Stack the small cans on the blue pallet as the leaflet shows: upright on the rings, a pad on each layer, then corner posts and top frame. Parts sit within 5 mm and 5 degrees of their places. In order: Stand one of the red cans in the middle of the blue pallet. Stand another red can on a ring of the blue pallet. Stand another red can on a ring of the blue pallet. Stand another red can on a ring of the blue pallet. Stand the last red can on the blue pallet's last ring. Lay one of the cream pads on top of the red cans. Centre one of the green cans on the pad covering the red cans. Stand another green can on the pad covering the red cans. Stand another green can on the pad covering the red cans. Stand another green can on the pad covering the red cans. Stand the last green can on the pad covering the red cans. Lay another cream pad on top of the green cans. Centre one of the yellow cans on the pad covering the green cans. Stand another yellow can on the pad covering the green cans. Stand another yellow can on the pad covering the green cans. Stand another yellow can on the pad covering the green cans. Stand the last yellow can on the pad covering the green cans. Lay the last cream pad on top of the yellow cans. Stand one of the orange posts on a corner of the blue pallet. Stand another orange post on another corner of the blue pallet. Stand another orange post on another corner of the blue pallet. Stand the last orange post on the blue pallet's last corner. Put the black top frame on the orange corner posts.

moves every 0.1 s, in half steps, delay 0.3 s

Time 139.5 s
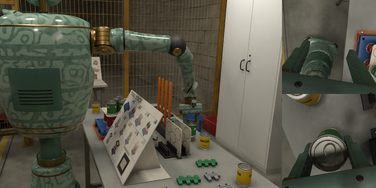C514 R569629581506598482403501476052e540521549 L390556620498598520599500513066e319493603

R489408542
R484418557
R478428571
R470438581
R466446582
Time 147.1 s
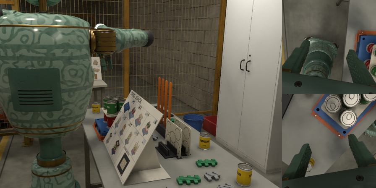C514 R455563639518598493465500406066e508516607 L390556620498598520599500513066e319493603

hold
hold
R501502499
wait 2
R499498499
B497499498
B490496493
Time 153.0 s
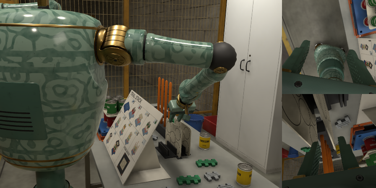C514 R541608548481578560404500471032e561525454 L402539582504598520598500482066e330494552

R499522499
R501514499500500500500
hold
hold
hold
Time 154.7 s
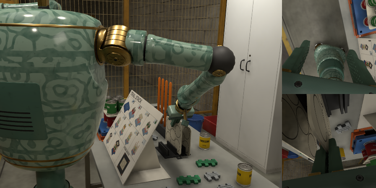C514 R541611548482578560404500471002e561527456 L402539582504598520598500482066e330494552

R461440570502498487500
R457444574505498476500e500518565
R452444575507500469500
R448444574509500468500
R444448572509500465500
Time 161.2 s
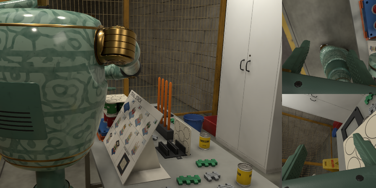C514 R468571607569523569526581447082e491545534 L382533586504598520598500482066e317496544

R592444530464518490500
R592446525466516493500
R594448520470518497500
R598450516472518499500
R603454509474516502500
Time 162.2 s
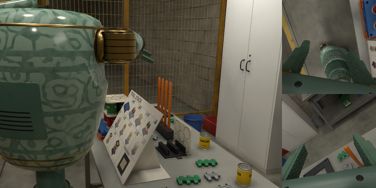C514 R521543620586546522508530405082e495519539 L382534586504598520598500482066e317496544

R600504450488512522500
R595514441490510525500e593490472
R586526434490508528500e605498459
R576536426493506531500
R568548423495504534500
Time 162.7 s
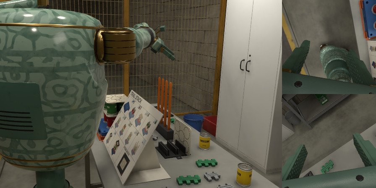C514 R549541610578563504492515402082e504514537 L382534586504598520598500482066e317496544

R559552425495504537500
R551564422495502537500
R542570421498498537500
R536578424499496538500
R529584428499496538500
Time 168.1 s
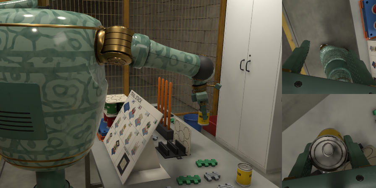C514 R578604558521598500490502400052e555538488 L383534586504598520598500482066e317496544

R429426526499488501500
R426430529500484500500
R423432532500480500500
R420436534499476501500
R417442537499476501500
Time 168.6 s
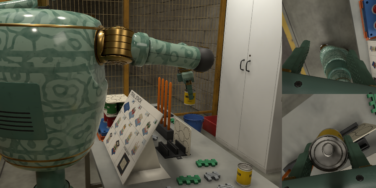C514 R560582564520598501496502400052e555531491 L382534586504598520598500482066e317496544

R416448538500474500500
R414450540500472500500
R411456542501472501500
R411462542501474501500
R413468544500472500500
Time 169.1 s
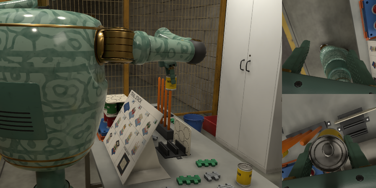C514 R537566574520598505520501402052e550525502 L382534586504598520598500482066e317496544

R410474546500472500500
R410480549501472499500
R408486551501472499500
R410492552501472501500
R411500551501474501500
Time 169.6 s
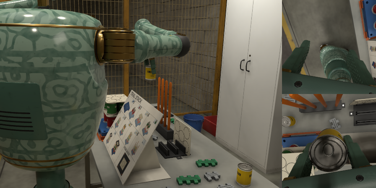C514 R512557586518598510545501411052e538520517 L382534586504598520598500482066e317496544

R412512552503474500500
R412520555503474500500
R417530554503474500500
R422540551503476500500
R434552546503480500500
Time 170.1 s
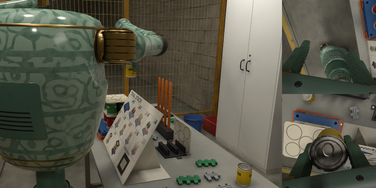C514 R487558601515598514567501426052e518521531 L382534586504598520598500482066e317496544

R448558538503484500500
R472550523503488500500
R490536509503492500500
R500518503
hold
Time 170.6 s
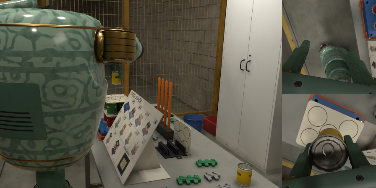C514 R469571614512598517580501440052e494526538 L382534586504598520598500482066e317496544

hold
hold
R500514497
R499532496
R500538497
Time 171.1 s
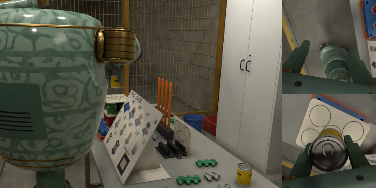C514 R468575614511598519581502442052e492528538 L382534586504598520598500482066e317496544

R499536499
R499536499
R500532500500500500500
R501524499
R500516497
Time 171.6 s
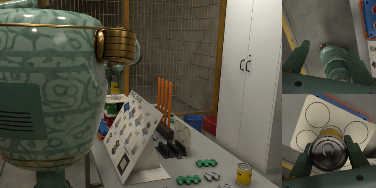C514 R468584614511598518581502442052e492533538 L382534586504598520598500482066e317496544

R499508499
hold
hold
R501500499500500500514
hold
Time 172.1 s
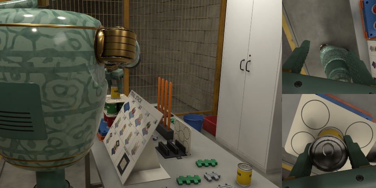C514 R468589614511598518581502442052e491535537 L382534586504598520598500482066e317496544

hold
R499498499
R499496499
R499478499
R501456499
R503430497
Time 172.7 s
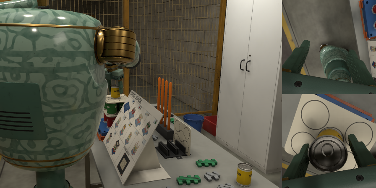C514 R468589614511598518581502442066e491535537 L382534586504598520598500482066e317496544

R506410495
R522414480e544462498
R543430464
R565454447499504501500
R578472435497508503516
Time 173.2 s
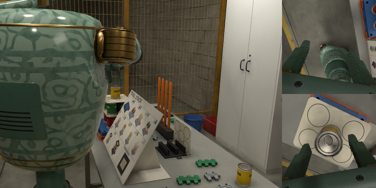C514 R469575614511598519581502442066e494529538 L382534586504598520598500482066e317496544

R583486431497512503500
R583498428496512504500
R583508425494512503500
R582512423494514503500
R582516423496514504500
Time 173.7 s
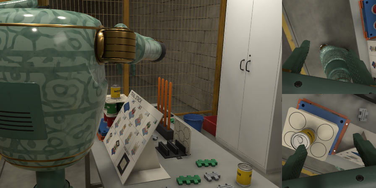C514 R486563599511598518578503438082e519527530 L383534586504598520598500482066e317496544

R580518425496514504500
R580522425496516504500
R577524425496516504500
R577526425496516504500
R577526425496516504500
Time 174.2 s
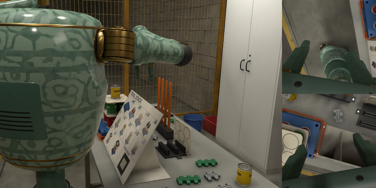C514 R509566579510598515570504428082e542529512 L382534586504598520598500482066e317496544

R576528423497516503500
R575530424497516503500
R573530426496516504500
R572530424496516504500
R573530426497516503500
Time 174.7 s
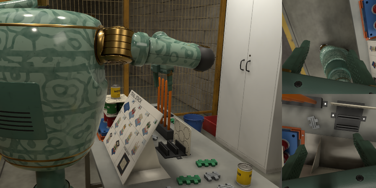C514 R531573559508599511558504419082e556530488 L382534586504598520598500482066e317496544

R572532424498516504500
R570534426498516504500
R570534426497514503500
R569534424497514503500
R569536424498516504500
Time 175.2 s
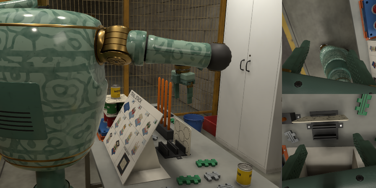C514 R551582539506600508544504411082e562525463 L382534586504598520598500482066e317496544

R568536426498516504500
R568536426499516501500
R568538426499514501500
R566540424497514503500
R565540425497514503500
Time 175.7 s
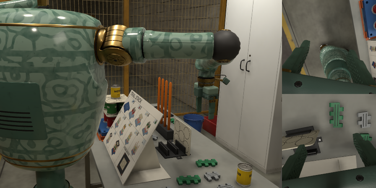C514 R571593518503600505531504405082e561516447 L382534586504598520598500482066e317496544

R563542427499512501500
R565544425499512501500
R562546428499512501500
R556548431499512501500
R548548437499510501500
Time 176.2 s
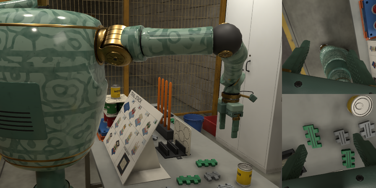C514 R590605497502600503518503402082e559512441 L382534586504598520598500482066e317496544

R532542461500506500500
R517532480500504500500
R506516492
hold
hold
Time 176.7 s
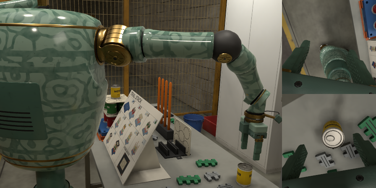C514 R605618481500600502508502400082e560517444 L383534586504598520598500482066e317496544

R489510499
R479524500
R476536500499500499500
R479542500
R487542501
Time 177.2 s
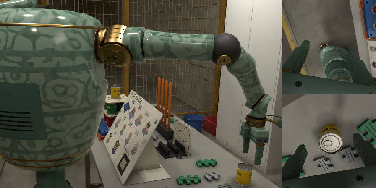C514 R605621480500600502507502400082e560519445 L382534586504598520598500482066e317496544

R496536498
R499532499
R500528500
R500522500
R500514500
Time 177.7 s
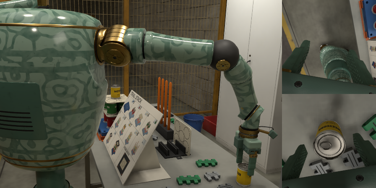C514 R600632480501600501507501400082e561524449 L382534586504598520598500482066e317496544

R500508500
hold
hold
hold
R500498500500500500460
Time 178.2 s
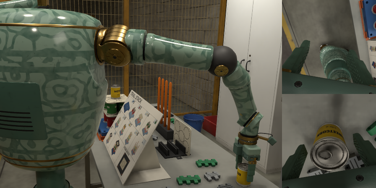C514 R600637480501600501507501400082e561528451 L382534586504598520598500482066e317496544

R499498499500500500460
R499498499500500500470
hold
R500488500
R500470500
R500444500
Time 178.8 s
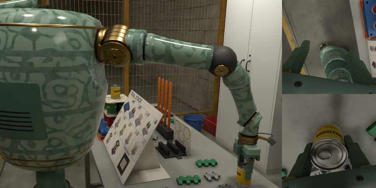C514 R600637480501600501507501400053e561528451 L382534586504598520598500482066e317496544

R499418499
R499402501
R495400507e488452454
R487406525
R475416547501502501500
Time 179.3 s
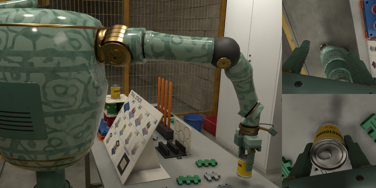C514 R600626480501600501507501400053e560519446 L383534586504598520598500482066e317496544

R466426563
R459438574499502501500
R455446578499502501500
R451450580500502500500
R448454579501502501500
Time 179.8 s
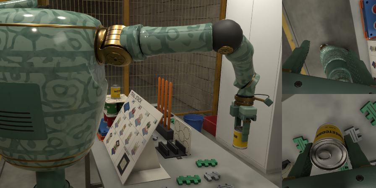C514 R595601489501600502506502400053e558509438 L382534586504598520598500482066e317496544

R446458581501504501500
R444460581
R441462581500502500500
R439464579500502500500
R439466579500502500500
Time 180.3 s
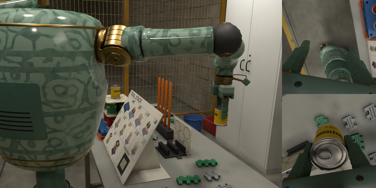C514 R581587511500600501503501400053e560513444 L382534586504598520598500482066e317496544

R437466579501504501500
R435468577
R434468576500502500500
R432470574500504500500
R431470573
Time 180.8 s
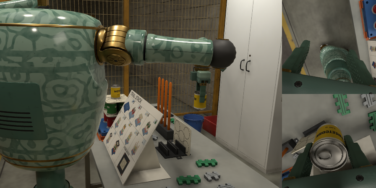C514 R564578533500600501501501400053e562524460 L383534586504598520598500482066e317496544

R428470573500502500500
R428472570
R427474571501504499500
R426474570
R424474568501502501500
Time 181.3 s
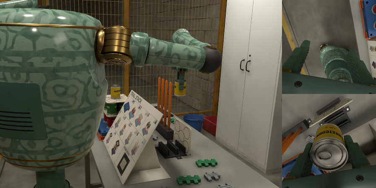C514 R545569553499600501498500400053e558530483 L383534586504598520598500482066e317496544

R423476567501502501500
R422476565501504499500
R422478563
R418480561501502501500
R415484561501502501500
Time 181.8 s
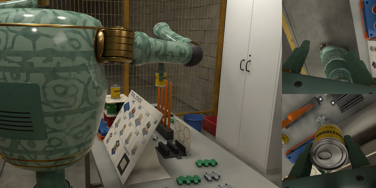C514 R524562573499600500496500400053e547527507 L382534586504598520598500482066e317496544

R416486559503502500500
R413490559503502500500
R414496556501502501500
R417508551503502500500
R424522544503502500500
